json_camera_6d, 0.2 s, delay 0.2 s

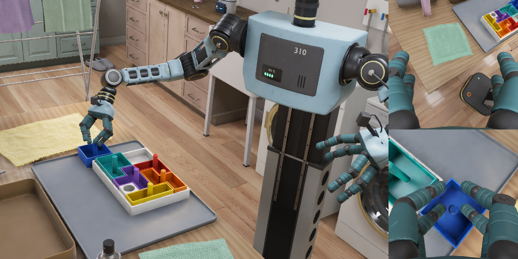R -336 34 1591, -23 94 -25, -96 -18 22, 19, tips 19 -17 131, 19 18 131, -19 18 131, -19 -18 131. L 288 85 1001, -78 49 39, 3 -59 81, 112, tips 19 66 131, 19 -66 131, -19 -66 131, -19 66 131. Base. Camera 1719, 6 -89 -45
{"right": {"position": [-0.336, 0.034, 1.591], "rotation": [-0.162, -0.292, -0.943, -0.958, -0.180, 0.221], "gripper": 0.019, "thumb": [0.019, -0.017, 0.131], "index": [0.019, 0.018, 0.131], "middle": [-0.019, 0.018, 0.131], "ring": [-0.019, -0.018, 0.131]}, "left": {"position": [0.288, 0.085, 1.001], "rotation": [-0.630, -0.640, -0.440, 0.034, -0.589, 0.807], "gripper": 0.112, "thumb": [0.019, 0.066, 0.131], "index": [0.019, -0.066, 0.131], "middle": [-0.019, -0.066, 0.131], "ring": [-0.019, 0.066, 0.131]}, "base": [0.000, 0.000, 0.000]}

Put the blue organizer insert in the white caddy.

{"right": {"position": [-0.337, 0.040, 1.594], "rotation": [-0.162, -0.293, -0.942, -0.958, -0.181, 0.221], "gripper": 0.000, "thumb": [0.019, -0.007, 0.131], "index": [0.019, 0.008, 0.131], "middle": [-0.019, 0.012, 0.131], "ring": [-0.019, -0.011, 0.131]}, "left": {"position": [0.288, 0.085, 1.001], "rotation": [-0.629, -0.640, -0.440, 0.034, -0.589, 0.808], "gripper": 0.112, "thumb": [0.019, 0.066, 0.131], "index": [0.019, -0.066, 0.131], "middle": [-0.019, -0.066, 0.131], "ring": [-0.019, 0.066, 0.131]}, "base": [0.000, 0.000, 0.000]}
